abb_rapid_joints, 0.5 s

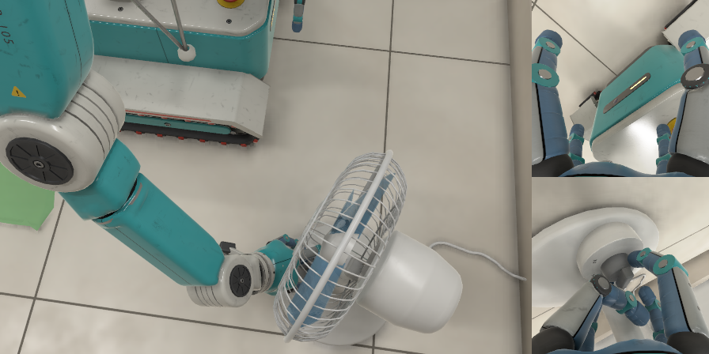R joints 14 22 9 45 99 -37 -111, 349 -425 53, 55 32 -77, 67 38 63, 2, tips 0 23 85, 19 0 125, 0 38 123, -19 0 125. L joints 64 9 -82 96 -142 90 10, 288 -37 262, 0 0 -100, 0 -100 0, 126, tips 0 73 123, 73 0 123, 0 -73 123, -73 0 123. Torso joints 34. Camera 305 -555 839, -5 33 -94, 99 14 -1
T_ROB_R: MoveAbsJ [14.0,22.0,8.8,44.6,99.3,-37.0,-110.8], vmax, fine, tool0;
T_ROB_R: g_MoveTo 1.5;
T_ROB_R: Set_thumb [0.0,23.1,84.9];
T_ROB_R: Set_index [19.0,0.0,124.7];
T_ROB_R: Set_middle [0.0,38.0,122.8];
T_ROB_R: Set_ring [-19.4,0.0,124.9];
T_ROB_L: MoveAbsJ [64.2,9.5,-81.9,96.0,-142.3,90.3,9.5], vmax, fine, tool0;
T_ROB_L: g_MoveTo 126.1;
T_ROB_L: Set_thumb [0.0,72.7,123.1];
T_ROB_L: Set_index [72.8,0.0,123.1];
T_ROB_L: Set_middle [0.0,-72.8,123.1];
T_ROB_L: Set_ring [-72.8,0.0,123.1];
Set_torso [34.2];

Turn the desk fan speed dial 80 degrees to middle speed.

T_ROB_R: MoveAbsJ [10.6,23.4,-0.7,50.3,109.4,-24.5,-104.5], vmax, fine, tool0;
T_ROB_R: g_MoveTo 1.8;
T_ROB_R: Set_thumb [0.0,23.1,84.2];
T_ROB_R: Set_index [7.6,0.0,120.0];
T_ROB_R: Set_middle [0.0,38.3,122.8];
T_ROB_R: Set_ring [-7.4,0.0,120.0];
T_ROB_L: MoveAbsJ [64.2,9.5,-81.9,95.9,-142.3,90.2,9.5], vmax, fine, tool0;
